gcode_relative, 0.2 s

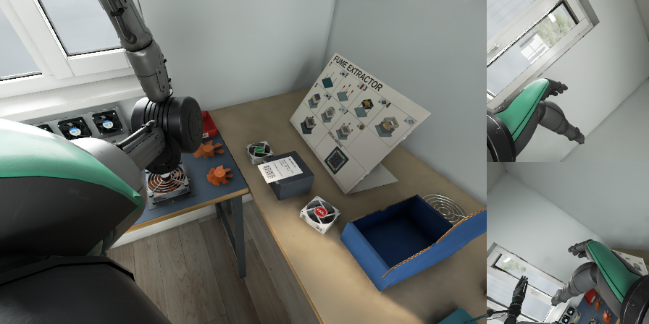R 444 -53 662, -13 98 12, 99 13 4, 96, tips 15 -12 123, 21 106 124, 4 106 125, -13 107 122, -28 104 102. L 409 436 753, 99 -8 14, -3 -96 -27, 96, tips 15 12 123, 21 -106 124, 4 -106 125, -13 -107 122, -28 -104 102. Base. Head 38 42. Camera 87 52 589, 55 46 -70, 61 -79 -3

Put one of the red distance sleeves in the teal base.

T1 G91 G1 X-1.1 Y0.0 Z-8.7
T2 G91 G1 X-0.8 Y0.4 Z-9.6
